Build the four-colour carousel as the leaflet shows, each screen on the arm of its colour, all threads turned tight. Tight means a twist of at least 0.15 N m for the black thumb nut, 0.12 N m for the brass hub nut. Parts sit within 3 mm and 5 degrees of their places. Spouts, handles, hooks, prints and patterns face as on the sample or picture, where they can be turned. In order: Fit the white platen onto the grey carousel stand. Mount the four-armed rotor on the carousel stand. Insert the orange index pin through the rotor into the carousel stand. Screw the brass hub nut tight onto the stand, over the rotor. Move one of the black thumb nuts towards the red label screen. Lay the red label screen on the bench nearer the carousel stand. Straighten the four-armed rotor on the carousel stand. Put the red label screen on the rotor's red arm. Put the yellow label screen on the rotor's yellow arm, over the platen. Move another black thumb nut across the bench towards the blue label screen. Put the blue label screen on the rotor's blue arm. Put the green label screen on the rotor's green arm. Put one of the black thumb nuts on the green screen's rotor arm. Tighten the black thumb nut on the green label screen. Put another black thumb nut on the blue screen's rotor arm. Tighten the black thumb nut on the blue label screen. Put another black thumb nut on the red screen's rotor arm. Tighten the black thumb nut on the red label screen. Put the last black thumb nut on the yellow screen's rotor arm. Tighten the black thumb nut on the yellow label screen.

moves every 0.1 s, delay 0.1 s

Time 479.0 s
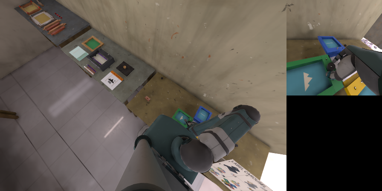C568 R613743274499593538600500504023t515520624i515573625m507543573e626620272

R500500501497497500500t500501500
R500500502495494500500i500499500
R501499502493491499500
R501499502491488499500
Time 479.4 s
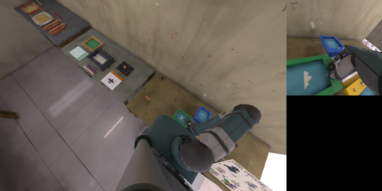C568 R613743275496595531599500512022t515521624i515572625m507544574e626617273

R501499503489486498500
R500500503489485498500
R500499503490485497500
R499499502490485497500
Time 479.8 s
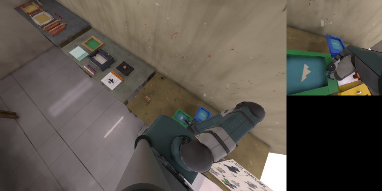C568 R613743275495598517595500530022t515521624i515572625m507544574e625613275

R499499502490485496500
R499500502491485496500
R499500502491484495500
R499500502491484494500
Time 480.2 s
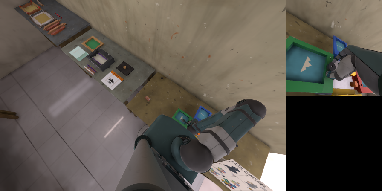C568 R613743275499600502586500551022t515521624i515572625m507544574e624610277

R499500502492485494500
R499500502492485494500
R498500502493485493500
R498500502493485492500
